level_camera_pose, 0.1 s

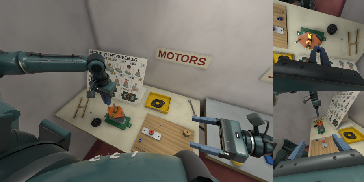R 204 356 167, -87 31 39, 42 0 91, 92. L -146 402 342, 0 100 -1, -91 0 42, 13. Base. Head 24 44. Camera 555, 0 69 72, 100 0 0
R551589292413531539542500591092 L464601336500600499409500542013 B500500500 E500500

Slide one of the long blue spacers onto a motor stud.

L463602336500600499409500542000
